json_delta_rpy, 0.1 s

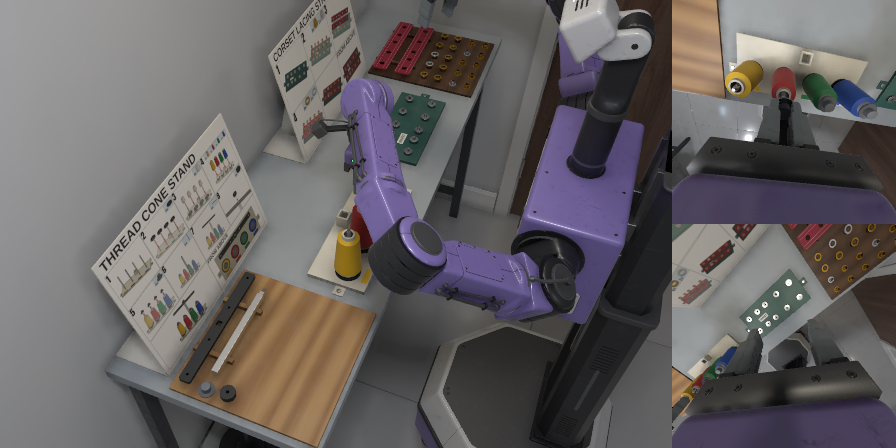R 445 -360 311, 15 -9 -99, -49 -87 0, 64. L 440 102 190, 1 0 -100, 1 -100 0, 16. Base. Camera 124 988 1131, 26 -61 -75, -92 -39 0

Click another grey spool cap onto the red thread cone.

{"left": {"position": {"x": -0.8, "y": -0.6, "z": -9.3}, "grip": 0.11}}
